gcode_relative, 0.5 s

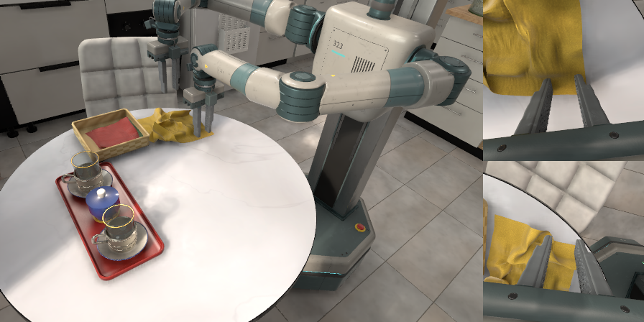R 469 -465 828, 0 0 -100, -100 0 0, 35. L 468 -280 750, 0 -1 -100, -100 0 0, 35. Camera 1058 428 1409, -58 -50 -64, -72 69 11

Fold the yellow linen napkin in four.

T2 G91 G1 X0.4 Y-0.2 Z-4.9
